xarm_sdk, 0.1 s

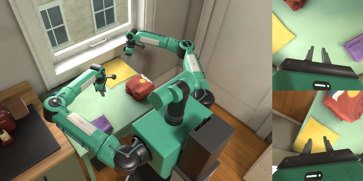R 726 -275 894, -1 20 -98, -66 73 16, 40. L 612 23 850, -1 -8 -100, -67 74 -5, 28. Base. Camera -249 470 1912, 51 -44 -74, -64 -77 1
right.set_servo_cartesian([725.6, -275.5, 894.3, 171.0, 6.9, -139.1])
right.set_gripper_position(310)
left.set_servo_cartesian([612.5, 22.9, 850.4, -176.9, -3.7, -138.1])
left.set_gripper_position(213)
base.move(0.0, 0.0, 0.0)

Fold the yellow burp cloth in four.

right.set_servo_cartesian([723.1, -279.3, 887.1, 171.9, 7.1, -134.7])
left.set_servo_cartesian([633.9, 0.0, 850.4, -176.6, -4.8, -130.7])
base.move(0.2, -0.1, 0.0)
